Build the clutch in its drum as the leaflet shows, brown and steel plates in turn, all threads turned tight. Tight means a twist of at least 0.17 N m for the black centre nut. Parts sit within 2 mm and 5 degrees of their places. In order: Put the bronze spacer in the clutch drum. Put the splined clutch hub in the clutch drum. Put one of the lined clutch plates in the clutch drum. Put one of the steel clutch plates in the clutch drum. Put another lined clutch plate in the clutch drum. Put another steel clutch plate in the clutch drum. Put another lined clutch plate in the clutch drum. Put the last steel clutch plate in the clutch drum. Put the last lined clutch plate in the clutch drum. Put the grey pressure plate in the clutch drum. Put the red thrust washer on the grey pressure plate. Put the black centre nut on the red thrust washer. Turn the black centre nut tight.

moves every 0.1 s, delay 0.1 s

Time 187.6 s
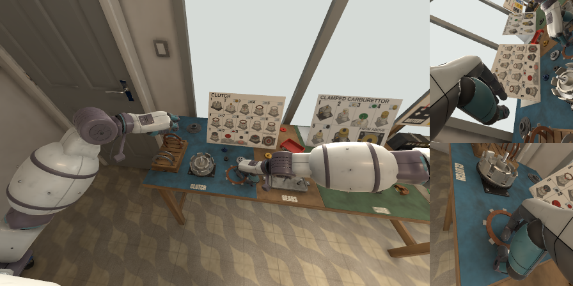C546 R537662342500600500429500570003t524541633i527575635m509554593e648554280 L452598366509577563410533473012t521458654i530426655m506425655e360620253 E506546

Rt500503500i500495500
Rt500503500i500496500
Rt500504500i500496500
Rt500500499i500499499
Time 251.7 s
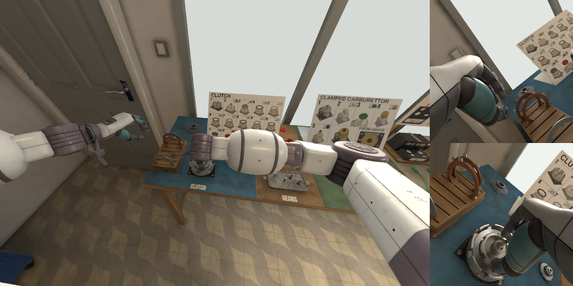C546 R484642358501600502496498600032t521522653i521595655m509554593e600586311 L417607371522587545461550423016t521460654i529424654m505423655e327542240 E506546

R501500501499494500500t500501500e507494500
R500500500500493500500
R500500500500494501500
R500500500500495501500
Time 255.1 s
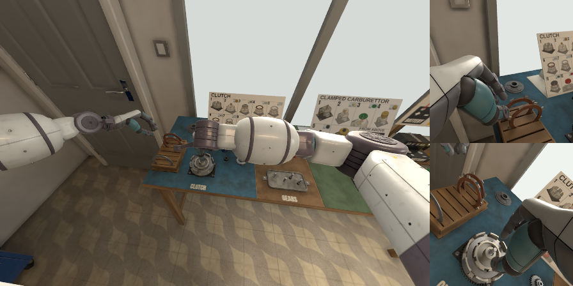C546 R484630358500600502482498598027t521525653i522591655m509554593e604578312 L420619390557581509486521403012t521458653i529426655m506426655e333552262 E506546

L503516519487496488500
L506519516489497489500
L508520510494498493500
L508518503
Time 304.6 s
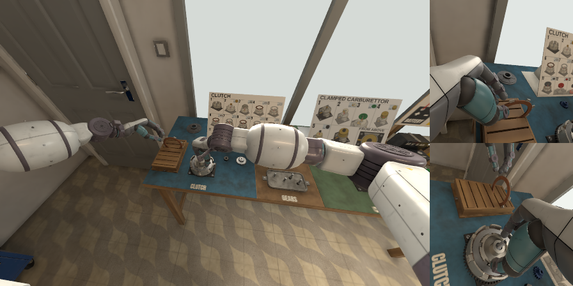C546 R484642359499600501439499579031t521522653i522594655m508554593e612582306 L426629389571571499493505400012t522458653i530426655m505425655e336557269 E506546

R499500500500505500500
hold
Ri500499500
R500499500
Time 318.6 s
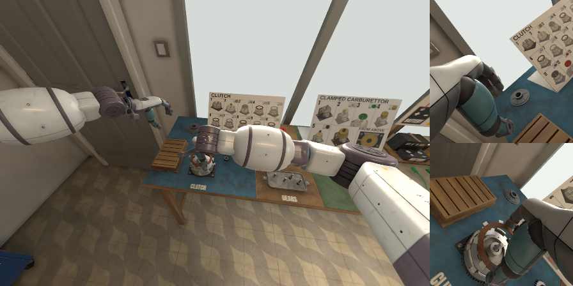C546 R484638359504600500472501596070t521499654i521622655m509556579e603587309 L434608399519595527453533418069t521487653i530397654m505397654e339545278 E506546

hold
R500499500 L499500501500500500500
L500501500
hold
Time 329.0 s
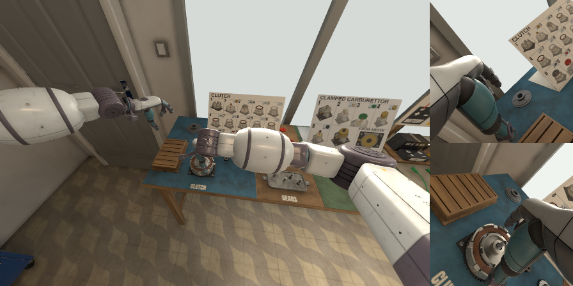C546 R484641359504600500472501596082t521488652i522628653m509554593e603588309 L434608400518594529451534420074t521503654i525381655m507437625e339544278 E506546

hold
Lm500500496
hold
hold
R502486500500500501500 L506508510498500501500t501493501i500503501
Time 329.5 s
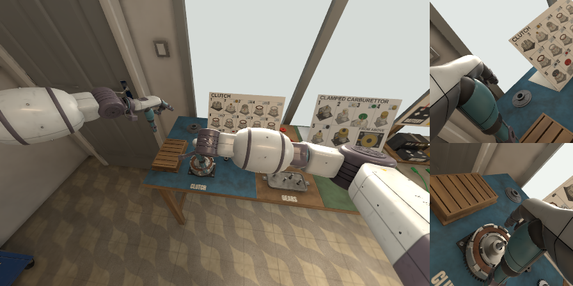C546 R484641359504600500472501596082t521488652i522628653m509554593e603588309 L434608400518594529451534420084t521514652i522372653m508446593e339544278 E506546

R507473500501501501500 L513517520496500503500t501489501i500507501
R524469500505504501500e523485494 L519525529494500504500t500487501i500509501
R541477497509506501500e536488484 L521528533494500504500t500489500i500510500
R551480496511508502500e544492475 L523529535494500504500t500489500i500506498
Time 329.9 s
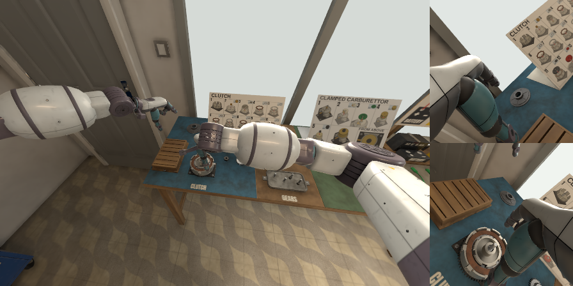C546 R488633359503600503474498597082t521488652i522628653m509554593e608584308 L438614407515596524450529418068t522503653i522382656m508446593e345545288 E506546

R552480495511508502500e544494471 L523528534494500505500t500489500
R552480495511508502500e542493469 L522528534494500505500t500491498i500504499
R551481496512508501500e541493467 L521529534494500504500t501490491i500507500
R551482496512509501500e539493465 L521529535494499504500t502489484i500510496
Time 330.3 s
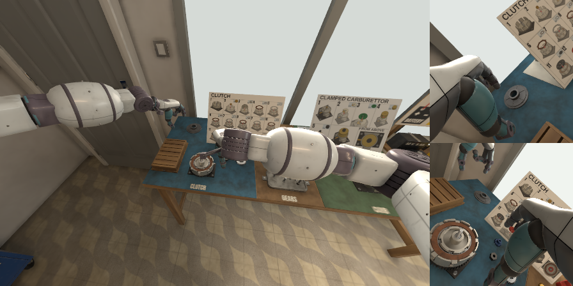C546 R509624357501598519485481597082t521488652i522628653m509554593e626581296 L447626420510598515449518416051t522489653i522389654m508446593e358546306 E506546

R551482496511509501500e537492463 L521528536494499504500t502491483i501510490
R551483496511509502500e536491461 L522529535494500505500t501496490i502509485
R551483496512508502500e534491460 L522531533495500505500t501498495i501504492
R550483496511508501500e532490460 L518533528496500504500t500499498i501504492
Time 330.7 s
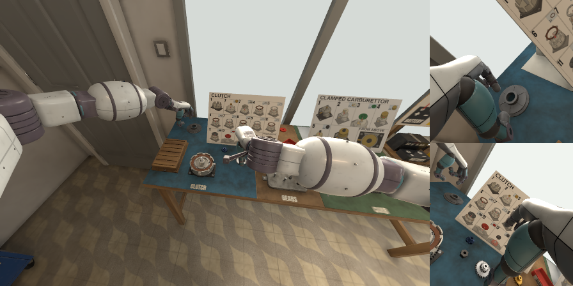C546 R530616357502594535498465594082t521488652i522628653m509554593e642578281 L455638434505600505448506415032t524477635i523403644m508446593e377551321 E506546

R546484496510508501500e527490462 L512536521497500503500t500498499i500501501
R535486498508506501500 L505529512t500496499i500504501m500500498
R522492499506504500500 L501522504t500501501i500500498m501500500
R510496499 L499512500t500499502i501503497m500500499
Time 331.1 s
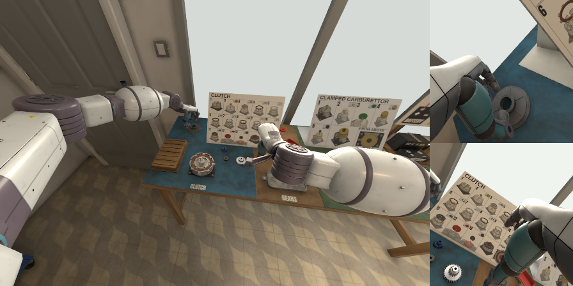C546 R548609356505588548508452587082t521488652i522628653m509554593e653573265 L461651443501600499448499415028t524474633i524406641m508446592e393560329 E506546

L499504500t500496501i501506497m500500496
Lt500501499i500499498m500500501
L500501500t500501500i500499500m500500502
Lt500501499i500499498
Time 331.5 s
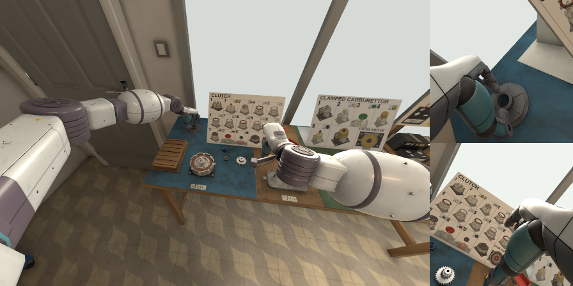C546 R551608356506586550510450586082t521488652i522628653m509554593e654573263 L461655443500600500448500415023t524472634i525411637m508446590e394561329 E506546

Lt500502500i500499499
Lt500502499
hold
hold
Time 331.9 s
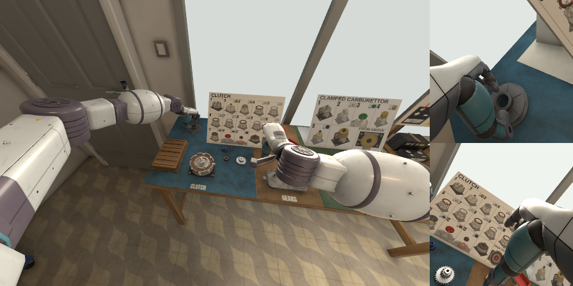C546 R551608356506586550510450586082t521488652i522628653m509554593e654573263 L461655443500600500448500415028t524475633i524409635m508446593e394561329 E506546

hold
L500502502500501500500
L501504503500503500500
L501505503500504500500
L501505503
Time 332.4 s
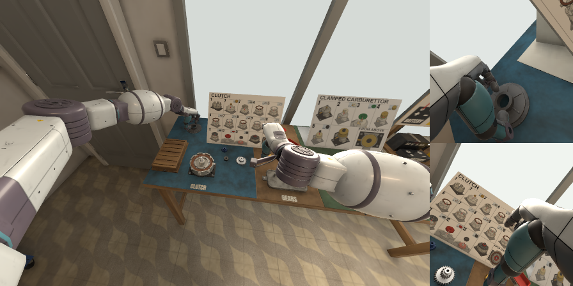C546 R551608356506586550510450586082t521488652i522628653m509554593e654573263 L461655444500600500446500416028t524476633i524408635m508446593e394563330 E506546

L500505502
L500505500
L499505500
L500506500
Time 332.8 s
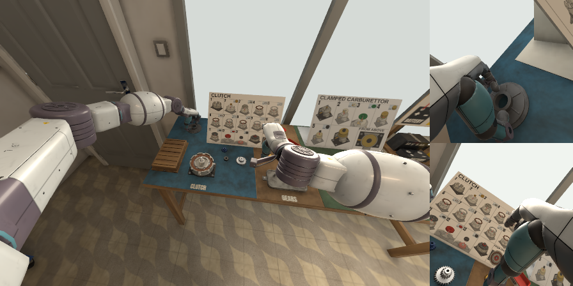C546 R551608356506586550510450586082t521488652i522628653m509554593e654573263 L461658444500600500444500417028t524476633i524408635m508446593e396565330 E506546

L500506500
L500506500
L500506500
L500500500i500499500
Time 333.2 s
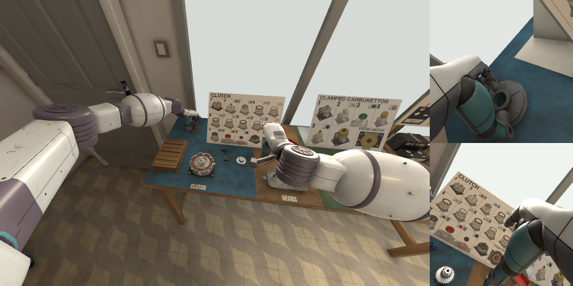C546 R551608356506586550510450586082t521488652i522628653m509554593e654573263 L461659445500600500444500417028t524476633i525408635m508446593e397566330 E506546

hold
hold
hold
hold
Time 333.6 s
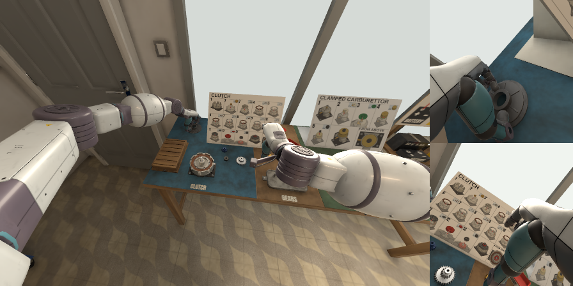C546 R551608356506586550510450586082t521488652i522628653m509554593e654573263 L461659445500600500445500417029t524476633i525408635m508446593e396566330 E506546

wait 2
Lt500497500i500503500
Lt500496500i500505500
Lt500496500
Lt500496500i500499500
L500500499t500501500i500501500
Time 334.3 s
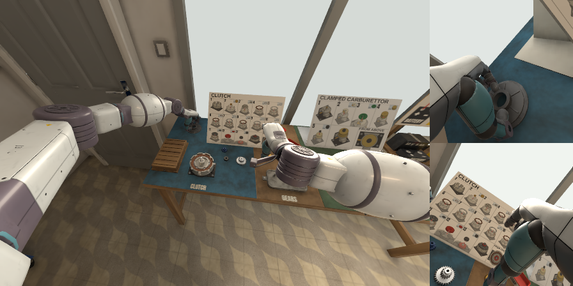C546 R551608356506586550510450586082t521488652i522628653m509554593e654573263 L461659445500600500445500417023t524473633i525411635m508446593e397566330 E506546

Lt500494498i501508497m500500498
Lt501487496i503516495m500501496
Lt502482494i503518493
Lm500500496
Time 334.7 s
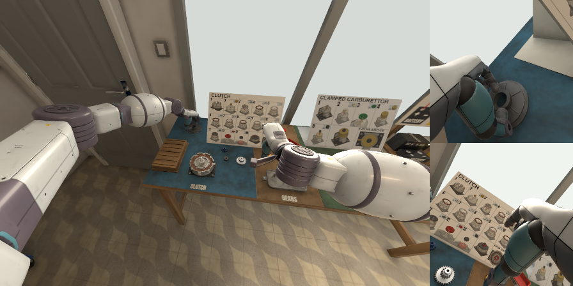C546 R551608356506586550510450586082t521488652i522628653m509554593e654573263 L461660444500600500444500417020t524471633i526414634m508446590e396566330 E506546

Lt502481494i503518493m500500496
Lm500500496
Lm500500496
Lm500500496
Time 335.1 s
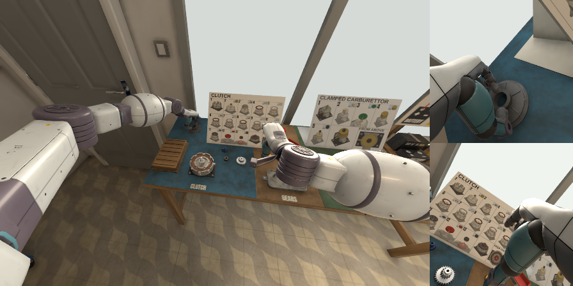C546 R551608356506586550510450586082t521488652i522628653m509554593e654573263 L461659444500600500444500417020t524470633i525414634m508446585e396566330 E506546

hold
L500495500m500499497
L500485500
L501474495500499500500
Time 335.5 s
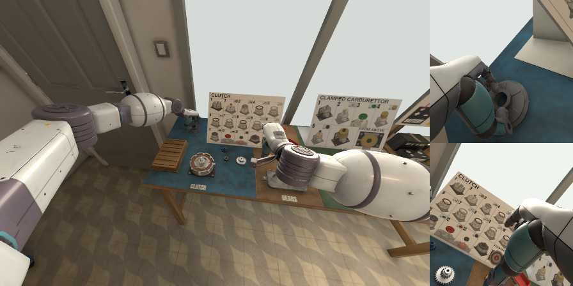C546 R551608356506586550510450586082t521488652i522628653m509554593e654573263 L461658444500600500444500417020t524470633i525414634m509445581e396566330 E506546

L503467484500497500500i503518493m500499498
L507469471500495500500e473469491
L510476458500494500500e470470488
L512484451499493500500e471477485
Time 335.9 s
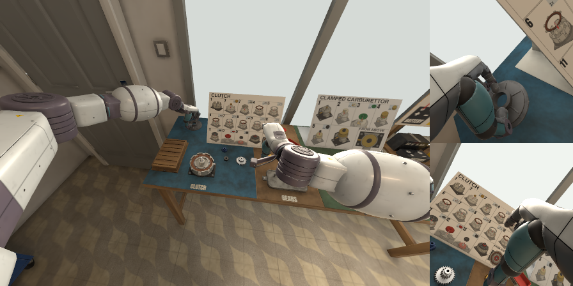C546 R551608356506586550510450586082t521488652i522628653m509554593e654573263 L463646436500600500449500414020t524470633i525414635m508444578e388557327 E506546

L512487449499492500500e473485484
L512486450499491500500e475489484
L513487449499492500500e478493485
L513487448499492500500e482496487
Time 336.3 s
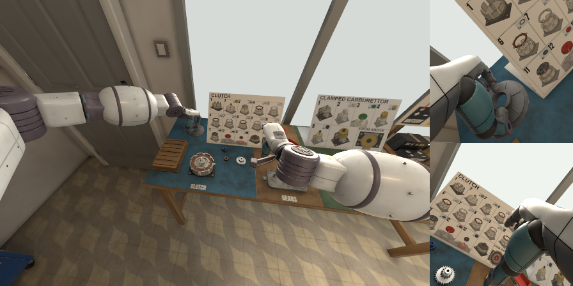C546 R551608356506587550510450586082t521488652i522628653m509554593e654573263 L468640416500600501459501409020t524470633i525414635m509444578e377549321 E506546

L513485449499492500500e484497488
L512487449499492500500e488499490
L513487450499492501500e490499492
L513485450499492501500e493497494
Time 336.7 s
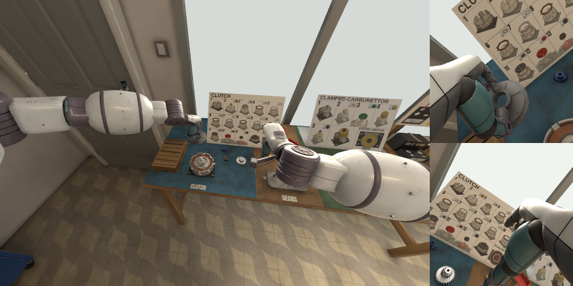C546 R551608356506586550510450586082t521488652i522628653m509554593e654573263 L474635394501600501470501405020t524470633i525414635m509444578e369548315 E506546

L513487449498492501500e495499496
L512487450498492501500e498499498
L513488450499492501500e501499501
L512497455499493501500e504503504
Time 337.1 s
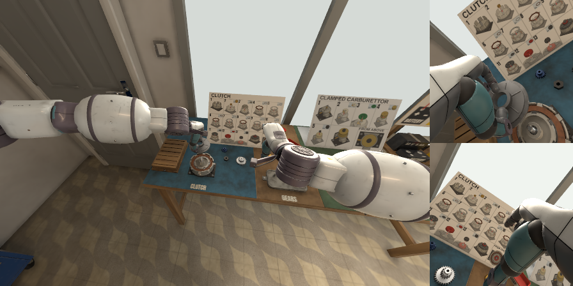C546 R551608356506586550510450586082t521488652i522628653m509554593e654573263 L479629374501600501482501402020t524470633i525414635m509444578e366548313 E506546

L509516466499494501500e507511506
L505529480e508517505
L502528492e506514503
L501519498499500500500
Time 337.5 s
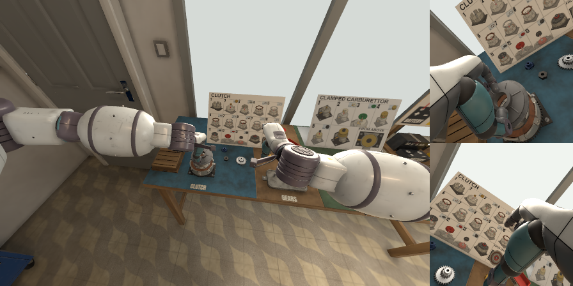C546 R551608356506586550510450586082t521488652i522628653m509554593e654573263 L482635361500600501489501401020t524470633i525414635m509444578e368552314 E506546

hold
hold
L500499500
hold
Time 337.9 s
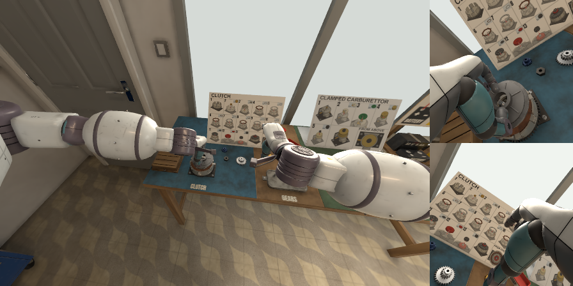C546 R551608356506586550510450586082t521488652i522628653m509554593e654573263 L482639361500600500489500401020t524470633i525414635m509444578e369554315 E506546

hold
hold
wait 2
L498501500497500499500
L495503500495500497500
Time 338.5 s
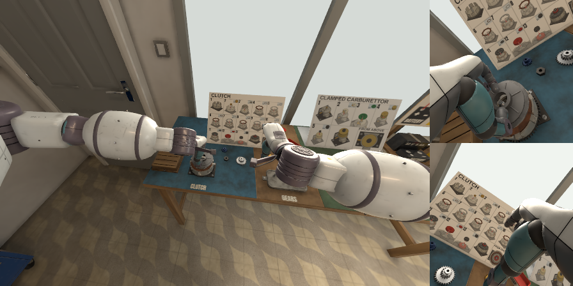C546 R551608356506586550510450586082t521488652i522628653m509554593e654573263 L482639361500600500489500401020t524470633i525414635m509444578e369554315 E506546

L495503501495499497500
L496502500496499498500
hold
L500500500499500499500
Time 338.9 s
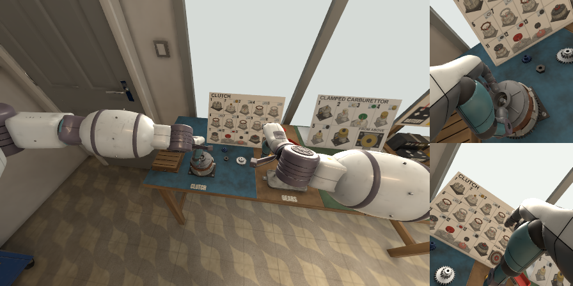C546 R551608356506586550510450586082t521488652i522628653m509554593e654573263 L481640361504600493489493401020t524470633i525414635m509444578e367554313 E506546

hold
hold
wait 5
L500500499501500501500
L500501498504500502500
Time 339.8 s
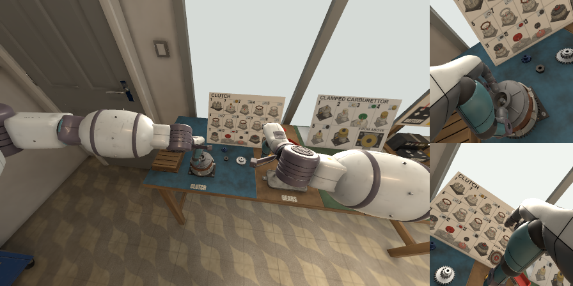C546 R551608356506586550510450586082t521488652i522628653m509554593e654573263 L481640361504600493489493401020t524470633i525414635m509444578e367554312 E506546

L501502498505500502500
L501503499504500501500
L500504500502500501500
L499505500
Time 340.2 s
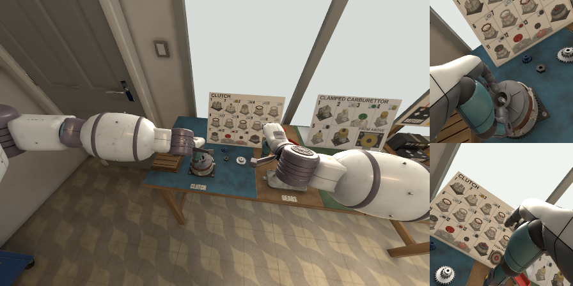C546 R551608356506586550510450586082t521488652i522628653m509554593e654573263 L481641361502600498489498401020t524470633i525414635m509444578e367556313 E506546

L500505500
L500505500
L500505500
L500505500
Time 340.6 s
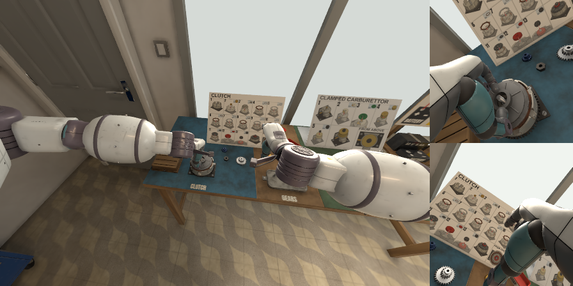C546 R551608356506586550510450586082t521488652i522628653m509554593e654573263 L481643361501600498489499401020t524470633i525414635m509444578e368557313 E506546

L500505500
L500505500
L500503500
L500503500
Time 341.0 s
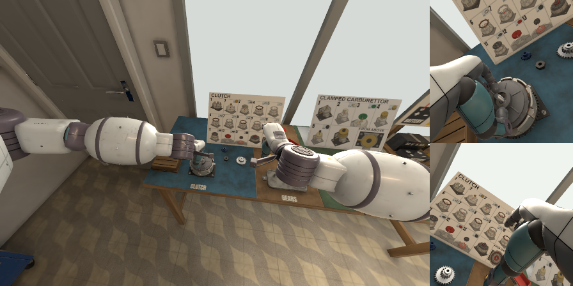C546 R551608356506586550510450586082t521488652i522628653m509554593e654573263 L481645361502600498489499401021t524470633i525414634m509444578e368558313 E506546

hold
L500500501
hold
hold
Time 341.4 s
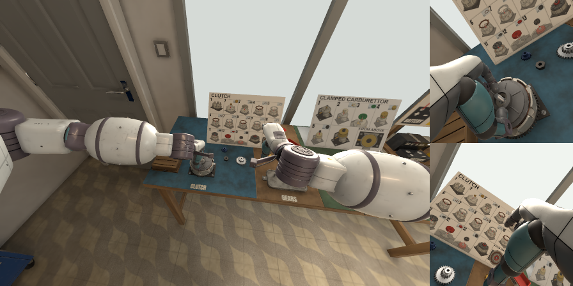C546 R551608356506586550510450586082t521488652i522628653m509554593e654573263 L481645361502600498489499401021t524470633i525414635m509444578e368558313 E506546

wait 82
Rt500499500i500501500
Rt500498500i500502500
hold
hold
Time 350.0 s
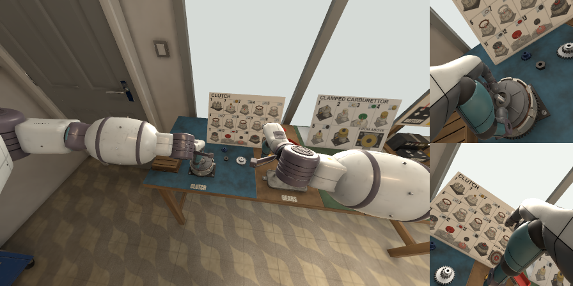C546 R551608356506586550510450586084t521487652i522629653m509554593e654573263 L481645361502600498489499401021t524470633i525414635m509444578e368558313 E506546

hold
hold
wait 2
R513504509498499500500t500508502i500497501 Lt501488496i502512496
R527509518496497500500t500511501i500494501 Lt500497499i500503499
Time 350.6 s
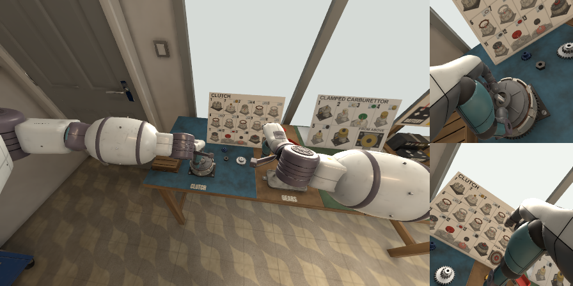C546 R551608356506587550509450586084t521487652i522628653m509554593e654573263 L481645361502600498489499401021t524470633i525414635m509444578e368558313 E506546

R539512526495495500500t500513501i500491501 Lt500501500i500500501
R545514529494494500500t500512500i500491500e516479474 L501498500i500499500
R548515532494494501500t500511500i500491500e514479477 L500487500t500501500
R548515532494495501500t500511500i500490500e511483481 L499474500i500500499
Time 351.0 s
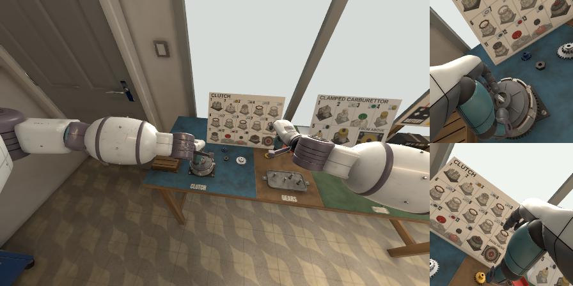C546 R567614366504590543503457590062t522503653i522616655m509554593e660567255 L481644361501600498489499401023t524471634i525412635m509444578e368558313 E506546

R547515532494495501500t500509497i499490500e507487487 L497464500501500500500t500504500i499497500m500500502
R548514532494494501500t501510490i500490495e505488492 L492462501502500500500t500506502i499494502m500501507
R548515532494494501500t502511484i501490490e503489497 L476469503505500500500
R548515532493495500500t502508485i502490485 L461478506509500499500m500500507
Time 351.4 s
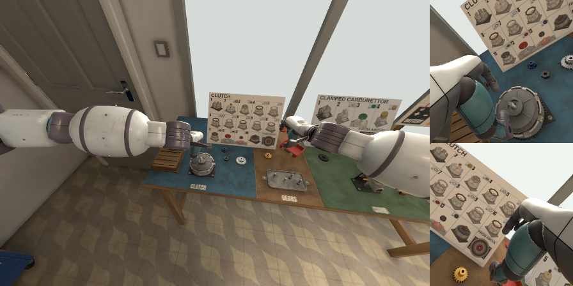C546 R586620379500594534496466594041t523517647i522602652m509554593e663561249 L478630361502600501489501401029t524476634i524408636m509445583e365552311 E506546

R545515534493495500500t501505490i501496492 L451482507511500499500i500499501m500500507
R542516536494495500500i501497492 L449484506511500499500m500500507e460494451
R538518540494495500500t500502497i500500501 L449485507511500499500e463493449
R532519544493496499500t500504498i500497502m500500498 L451485507512500499500m500500502e465494447
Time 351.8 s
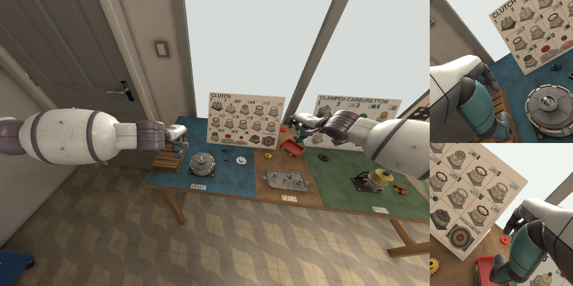C546 R604628393498597525489475596030t524524634i524594638m509554593e662558253 L459622365503599516489517402031t524478635i524406637m508445592e350549295 E506546

R524522548492497499500t500499501i500499499m500500501 L451485508512500499500
R516523551492498499500t500501503i501496497m500500499 L451485508512500498500
R510522553493498498500t500504501i501494496m500500496e466506554 L450484508512500498500
R507524552493498498500t500509499i501491497e460510556 L450485507511500499500
